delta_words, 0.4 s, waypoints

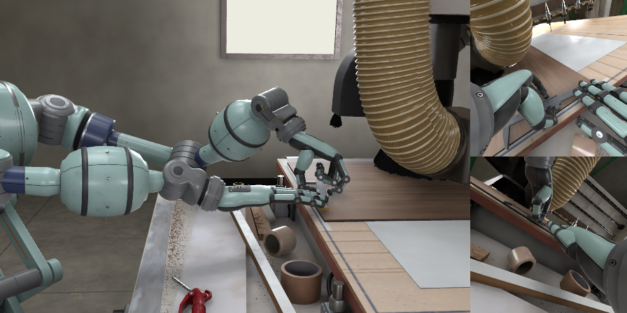R 86 376 925, 53 84 5, 85 -53 0, 30, tips 55 104 74, 27 144 97, 4 154 102, -18 145 97. L 177 325 993, 1 95 -31, -99 6 15, 11, tips 19 -28 108, 18 -63 109, 7 -45 62, -10 -43 55. Camera 439, 0 24 97, 100 -1 0

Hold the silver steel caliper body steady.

R left 1 down 10 away 2t500500500i500500500m500500500r500500500 L right 0 close 11t499484490i503517490m500500500r500500500
